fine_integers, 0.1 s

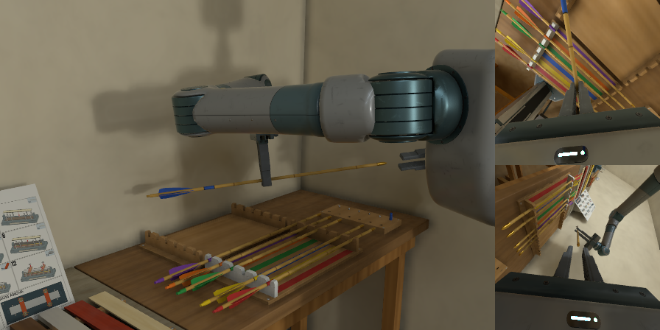R 523 -162 255, 24 96 -10, -32 18 93, 25. L 620 228 210, -17 -5 -98, 95 -26 -16, 7. Base. Camera -620 803 581, 90 -38 -23, -39 -92 0
52272,-16231,25481,-1193,20646,17876,2452,62004,22764,21025,-24263,-18706,2617,749,0,0,0

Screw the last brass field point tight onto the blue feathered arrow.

52281,-16229,25473,-1183,20641,17884,2453,62112,22626,20927,-24272,-18712,2628,47,2,-11,-4
